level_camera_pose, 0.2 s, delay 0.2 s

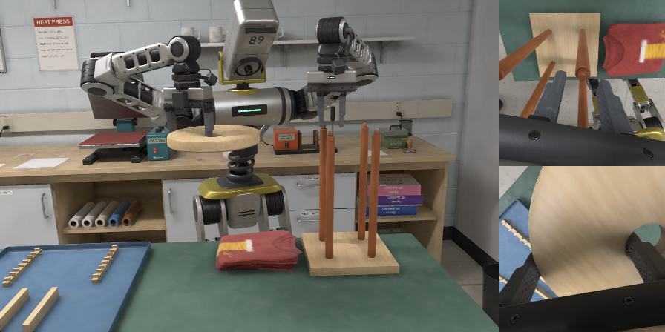R -149 201 1081, 1 100 0, 90 0 -43, 91. L 191 173 1069, 0 100 0, -97 0 23, 36. Base. Camera 553, -1 25 97, 100 3 0
R463550520501600500590500457091 L548543517500600500403500523036 B500500500

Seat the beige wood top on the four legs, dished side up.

R463543520502600500590498457081 L548537517500600500403500523036
